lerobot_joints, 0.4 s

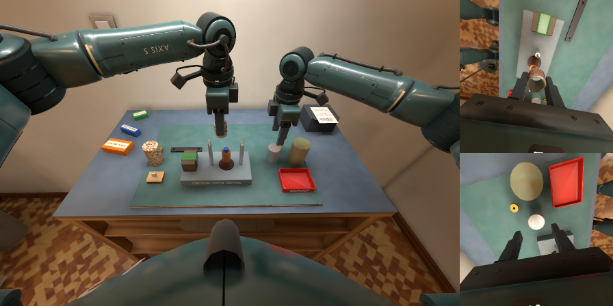R joints 87 33 -85 84 87 -93 -39, 527 -163 139, 0 1 -100, -100 1 0, 59. L joints 101 14 -92 80 -80 92 156, 488 15 205, 0 -1 -100, 100 -1 0, 34. Torso joints 417. Base. Head -1 46. Camera 109 -2 495, 69 -2 -72, -2 -100 0
{"right_j1.pos": 87.2, "right_j2.pos": 33.2, "right_j3.pos": -84.7, "right_j4.pos": 83.7, "right_j5.pos": 87.4, "right_j6.pos": -93.3, "right_j7.pos": -39.1, "right_grip.pos": 54, "left_j1.pos": 100.7, "left_j2.pos": 13.7, "left_j3.pos": -92.0, "left_j4.pos": 80.1, "left_j5.pos": -79.8, "left_j6.pos": 92.0, "left_j7.pos": 155.7, "left_grip.pos": 31, "t1.pos": 416.5, "forward.pos": 0.0, "left.pos": 0.0, "turn_left.pos": 0.0, "pan.pos": -1.3, "tilt.pos": 46.3}

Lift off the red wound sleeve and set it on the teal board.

{"right_j1.pos": 92.7, "right_j2.pos": 25.7, "right_j3.pos": -82.6, "right_j4.pos": 83.5, "right_j5.pos": 91.6, "right_j6.pos": -98.6, "right_j7.pos": -31.4, "right_grip.pos": 40, "left_j1.pos": 101.8, "left_j2.pos": 23.3, "left_j3.pos": -92.4, "left_j4.pos": 81.3, "left_j5.pos": -79.7, "left_j6.pos": 93.8, "left_j7.pos": 147.6, "left_grip.pos": 27, "t1.pos": 415.9, "forward.pos": 0.0, "left.pos": 0.0, "turn_left.pos": 0.0, "pan.pos": -1.4, "tilt.pos": 46.3}
